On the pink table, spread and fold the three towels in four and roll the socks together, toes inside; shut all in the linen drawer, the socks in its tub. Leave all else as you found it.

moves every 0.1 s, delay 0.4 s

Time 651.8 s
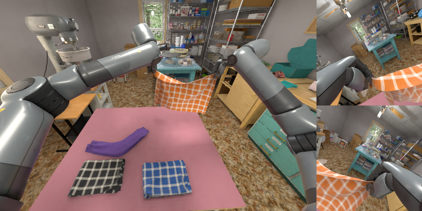C537 R580554401489597523501477597000t516547620i524556624m506555624r487550621e602559290 L492548398512597521506520402000t516450620i524442625m506449623r487450621e422535307 E500537

hold
hold
L499500500
hold
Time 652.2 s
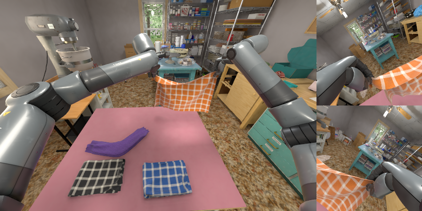C537 R581553403492598520496480598000t516547620i524556624m506555624r487550621e600557292 L492553399511597520503520402000t516450620i524442625m506449623r487450621e421537307 E500537

hold
hold
hold
hold
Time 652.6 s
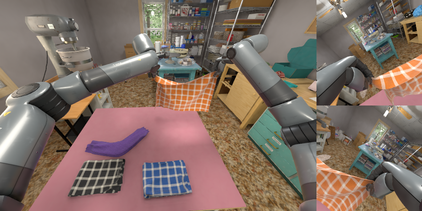C537 R581553403492598520496480598000t516547620i524556624m506555624r487550621e600556292 L492553399511597520503520402000t516450620i524442625m506449623r487450621e421537307 E500537

hold
hold
hold
hold
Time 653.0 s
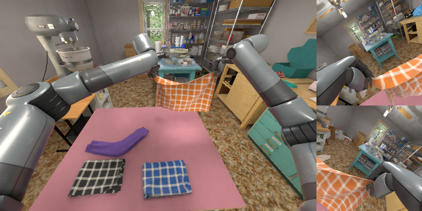C537 R581553403492598520496480598000t516547620i524556624m506555624r487550621e600556292 L492553399511597520503520402000t516450620i524442625m506449623r487450621e421537307 E500537

hold
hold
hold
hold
